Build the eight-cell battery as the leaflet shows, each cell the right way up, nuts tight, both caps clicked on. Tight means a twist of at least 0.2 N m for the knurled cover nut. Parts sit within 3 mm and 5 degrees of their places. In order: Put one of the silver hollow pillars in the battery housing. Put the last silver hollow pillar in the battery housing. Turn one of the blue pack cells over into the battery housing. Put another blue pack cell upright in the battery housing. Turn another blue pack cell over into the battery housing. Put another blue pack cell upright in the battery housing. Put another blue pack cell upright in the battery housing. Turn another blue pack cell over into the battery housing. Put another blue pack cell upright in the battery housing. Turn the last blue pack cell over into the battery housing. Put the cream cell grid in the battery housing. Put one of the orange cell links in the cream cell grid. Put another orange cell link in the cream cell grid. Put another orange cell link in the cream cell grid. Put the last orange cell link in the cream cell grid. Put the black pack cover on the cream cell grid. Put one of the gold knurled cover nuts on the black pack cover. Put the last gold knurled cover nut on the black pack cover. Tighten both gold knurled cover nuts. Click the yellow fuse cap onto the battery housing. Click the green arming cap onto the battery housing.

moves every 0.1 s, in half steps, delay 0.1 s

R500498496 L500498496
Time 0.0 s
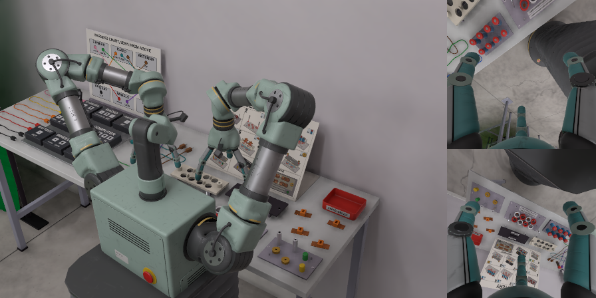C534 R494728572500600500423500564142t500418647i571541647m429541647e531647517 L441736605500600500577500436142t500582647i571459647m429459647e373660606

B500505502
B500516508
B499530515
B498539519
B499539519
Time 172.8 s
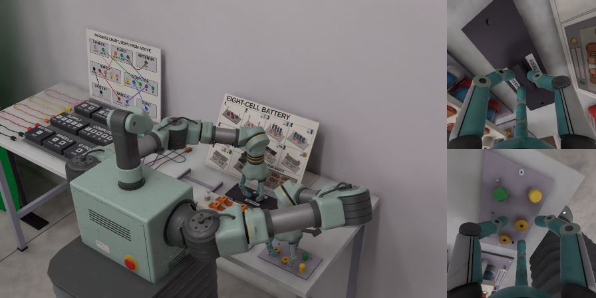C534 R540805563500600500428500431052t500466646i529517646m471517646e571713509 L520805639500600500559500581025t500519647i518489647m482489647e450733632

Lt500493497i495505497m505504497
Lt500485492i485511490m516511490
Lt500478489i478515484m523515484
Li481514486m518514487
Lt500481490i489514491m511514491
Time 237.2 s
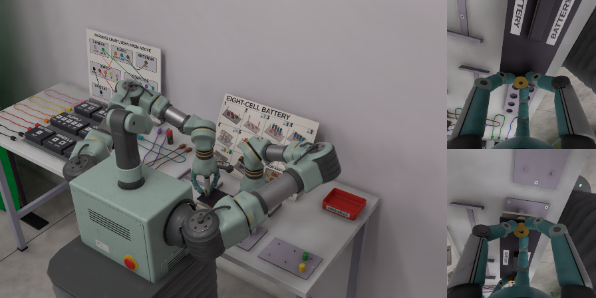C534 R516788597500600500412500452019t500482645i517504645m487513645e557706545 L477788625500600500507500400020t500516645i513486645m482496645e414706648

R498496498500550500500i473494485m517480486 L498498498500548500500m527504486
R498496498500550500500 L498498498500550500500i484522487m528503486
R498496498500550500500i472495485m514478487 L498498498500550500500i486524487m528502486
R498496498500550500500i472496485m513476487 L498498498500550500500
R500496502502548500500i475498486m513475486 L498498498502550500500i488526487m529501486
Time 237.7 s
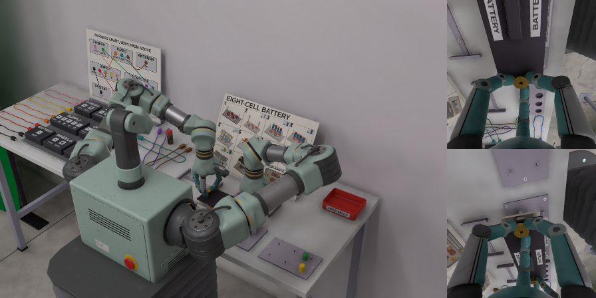C534 R516788597500600499402500482019t500482645i515503645m489515645e557707544 L477788625500600500477500403020t500517645i511485645m482496645e414704648

R500496504502548498500i477500488m512474487e500504502 L498498498500550500500t499485492i489527487m528500486
R502496504502546498500 L500498496500548500500i490528487m525500488
R502496504502534500500t500516492i478502489m510472487 L503498494500536500500t499485492i490529487m523499489
Ri478503489m508470487 L503498494t499485492i491530487m522497490
Ri478505490 Lm521496490
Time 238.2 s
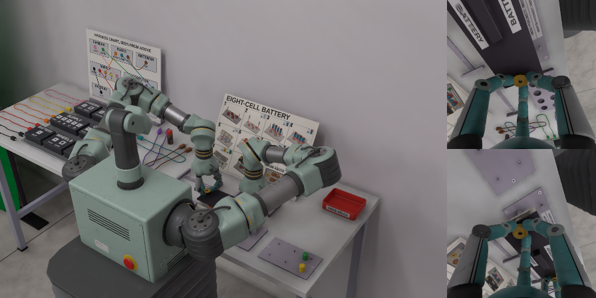C534 R516788596500600499401500515017t500482645i514502644m491516644e558708544 L476788626500600500447500415018t500517645i511484645m486496644e414703647

Rt501517491i478506490 Lt499486493m521496491
Lt499486493m521496491
Rt501517491i478507490
L503498492500498500500t500492497i492513494m510501496
L503498492500494500500t500499500i499500500m500501500
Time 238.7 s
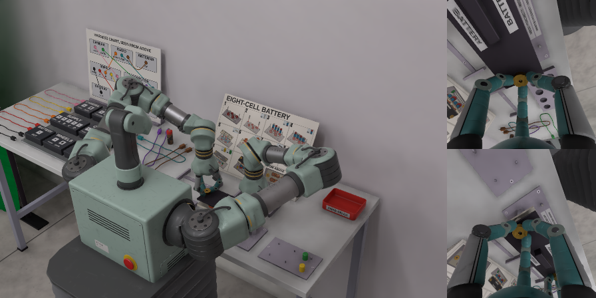C534 R516788596500600499401500516017t500482645i513503644m491516644e558709544 L476788626500600500445500416018t500517645i511484645m487495644e414703647

L503498492500470500500t500502500i501499500m499500500
L503498494500436498500t500503500i503500500m498499500
L502500496500406498500t500503500i504500500m499499499
Rt501517491i477505490m508469487 L500500496500388500500
L500498498500382500500t500502500
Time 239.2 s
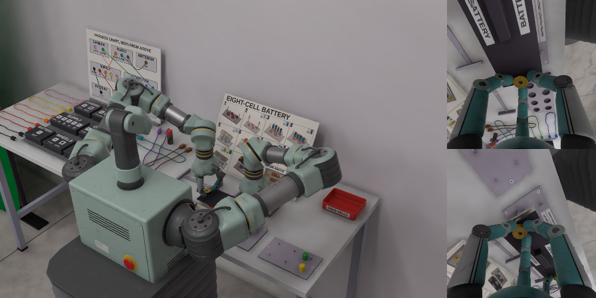C534 R516788596500600500401500516017t500482645i513504644m491516644e558709544 L476788626500600500470500405025t500520646i513482645m482493646e414704648

L500498498500380500500e498514504
L500498500500400500500
L500498500500436500500
hold
Lt500499500
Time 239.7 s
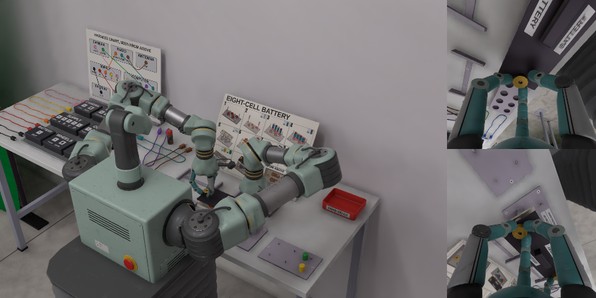C534 R516788596499600500401500516017t500482645i513505644m490516645e558709544 L476788625500600500542500409027t500522646i515482645m482493645e414707648

hold
Rt501517491m508470487
Rt501517491 Lt500498501i503508502m498496502
Rt501517491 L498498498500504500500t500497501i502509501
Rt501517491 L498498498500508500500i501508501
Rt501517491 L498500498500514500500t500497498i498506498m505501498
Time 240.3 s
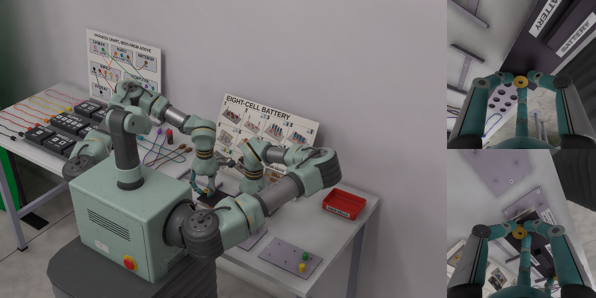C534 R516788596499600500401500516017t500482645i513505644m490516645e558709544 L477788625500600500546500411026t500520646i516486646m481490646e414707648

Rt501517491 L498500498500520500500t500489494i485510491m516509492
Rt501517491 L498500498500530500500t500481490i476515484m525514485
Rt501517491 L498500498500538500500t500480489i474515482m524514484
Rt502517491 L500498498500544500500i474516482
Rt502517491 L500498500500548500500t500487493i481513488m518508490
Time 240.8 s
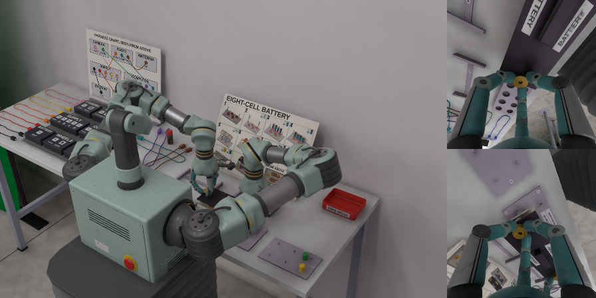C534 R516788596499600499401500516017t500482645i513505644m490516645e558709544 L476788625500600500531500405019t500517645i515488645m485493644e414706648

Rt502517491 L498498500500548500500t500489494i483513490m518506491
Rt502517491 L498498500500548500500m519504491
Rt502517491 L498498498500548500500t500487494i484516489m521504490
Rt502517491 L500498498500550500500t500485493i482519487m524504488
Rt502517491 L500496500500550500500t500483491i480521484m527504485
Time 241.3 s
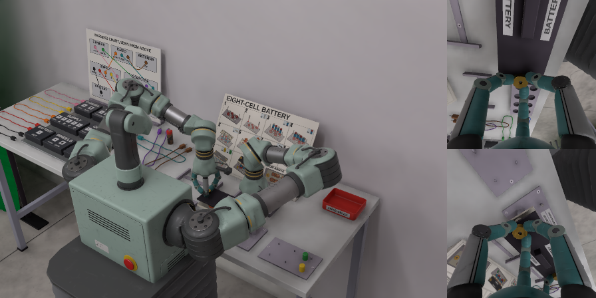C534 R516788596499600500401500516017t500482645i513505644m490516645e558709544 L476788625500600500498500400019t500516645i512485645m483496644e414705648

Rt502517491 L500496500500550500500t500482490i480523483m528504484
Rt502517491 L500496500500548500500t500484491i483524485m528501485
Rt502517491 L500496500500548500500i486525486m528499486
Rt502517491 L500496500500550500500t500485492i487527487m528497487
Rt502517491 L502496500500548498500i488528486m527495487
